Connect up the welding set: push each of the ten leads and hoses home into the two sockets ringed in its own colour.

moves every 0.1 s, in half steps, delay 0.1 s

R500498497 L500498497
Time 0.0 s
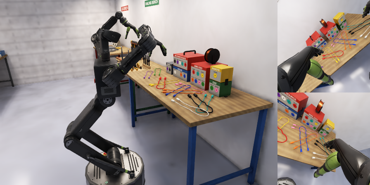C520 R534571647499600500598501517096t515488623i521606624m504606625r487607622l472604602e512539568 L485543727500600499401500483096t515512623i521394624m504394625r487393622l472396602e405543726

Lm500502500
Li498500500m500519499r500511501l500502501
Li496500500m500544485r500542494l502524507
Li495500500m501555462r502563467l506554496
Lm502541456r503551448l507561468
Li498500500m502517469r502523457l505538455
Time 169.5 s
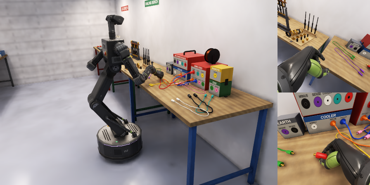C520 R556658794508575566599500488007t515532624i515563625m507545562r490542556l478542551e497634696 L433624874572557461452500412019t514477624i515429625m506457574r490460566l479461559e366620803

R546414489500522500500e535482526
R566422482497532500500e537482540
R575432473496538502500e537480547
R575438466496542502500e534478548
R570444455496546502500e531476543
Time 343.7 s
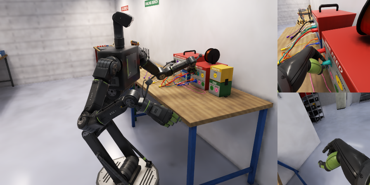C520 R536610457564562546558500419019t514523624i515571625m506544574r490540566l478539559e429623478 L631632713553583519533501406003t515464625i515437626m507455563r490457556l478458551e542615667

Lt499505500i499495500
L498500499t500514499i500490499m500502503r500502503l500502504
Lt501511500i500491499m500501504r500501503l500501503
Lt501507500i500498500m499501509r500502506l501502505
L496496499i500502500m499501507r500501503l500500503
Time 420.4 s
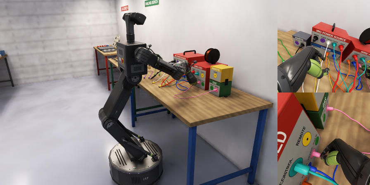C520 R629652705540571558529550419000t517546622i516555624m507544567r490541559l479541554e571605630 L557612775558562448434500425019t515477624i515430625m506457574r490460566l478461560e466633750

Rt503527483i507469481m500500501r500499501l501499501 L522490449508556506500
R498496493t499500498i501493496m500498504l500500503 L524490443508562506500
R489486492t498480502i499513501m499500507r500499505l500499504 L526488442508562503500
R475472487t498477502i499517501e507496483 L527488440509562502500e566468529
R452450477t499479501i499518501m500501504r500500503e511498468 L525488439510562500500e575470520
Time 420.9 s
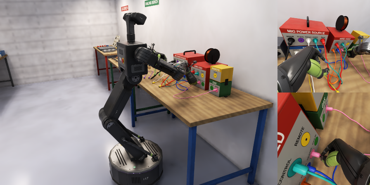C520 R629651704541571558529550419000t516539623i516557624m507543569r490540560l478540555e571606628 L563610761523568431405500468019t515477624i515430625m506457574r490460566l478461560e475625762

R437434468500498500500t499492500i499508500m500500502r500500502l500500502e511500461 L524488441510560500500
R442434447495490496500t500499500i500501500m500500502r500500502e513498442 L520492450507550500500
R460438426490480490500r500500502l500500502e515492419 L517492460506540499500e547472510
R485454407489470484500t500502500i500498500r500500502e514486393 L511494471506526499500e526476512
R506468395487464480500e508480374 L506496482503516500500e512482511
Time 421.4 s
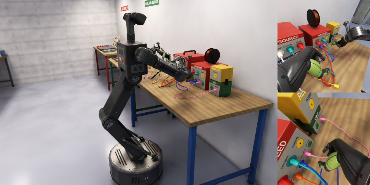C520 R616636693539571558537546419021t515522624i515572625m506543574r490540564l478540558e575605614 L568608747488573433402500518019t515477624i515430625m506457574r490460566l478461560e492617766

R515476389487462478500l501499501e498474362
R518478389489462477500e483470358
R516476387492462477500e468462355
R514474386494464478500e453452356
R512474382495466479500e437442359
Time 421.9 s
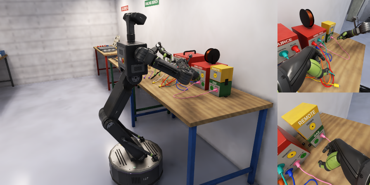C520 R619629664532570564570527434019t515523624i515571625m506543574r490540566l479539560e572598576 L568608745483574435403500525019t515477624i515430625m506457574r490460566l478461560e493614767

R511470381499470482500e425432370
R508470379500472483500e412426383
R506468380500472483500e406416398
R502468382500472483500
R499464390502472484500
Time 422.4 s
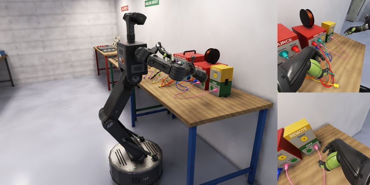C520 R621621632525566571590512457019t515523624i515571625m506543574r490540566l479539560e552579543 L569608745483574435403500525019t515477624i515430625m506457574r490460566l478461560e493614767

R490460413503474485500
R481462439504478488500
R481470466502484491500
R486478482502490494500
R492488494
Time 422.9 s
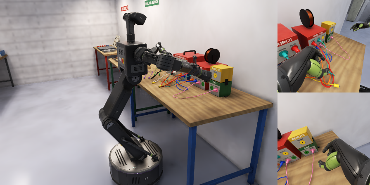C520 R619612612517562576597501477019t515523624i515571625m506543574r490540566l479539560e533561532 L569608745483574435403500525019t515477624i515430625m506457574r490460566l478461560e493614767

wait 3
R497498500
hold
R496498502
L496498502
hold
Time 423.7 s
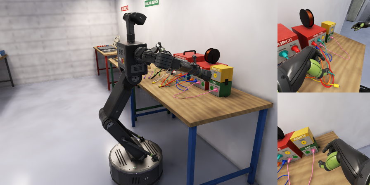C520 R618611611516561577598500479019t515523624i515571625m506543574r490540566l479539560e532560531 L569608745483574435403500525019t515477624i515430625m506457574r490460566l478461560e493614767

hold
hold
L498498499 B500502500
B500509500
B500519500
B499530500
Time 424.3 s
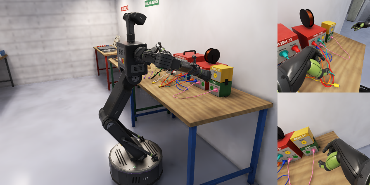C520 R617611611516561578598500479019t515523624i515571625m506543574r490540566l479539560e531560533 L568608746483574435403500525019t515477624i515430625m506457574r490460566l478461560e493614769

B499539500
R493494510 B499547500
B499553500
L498498499 B499558500
B499561500
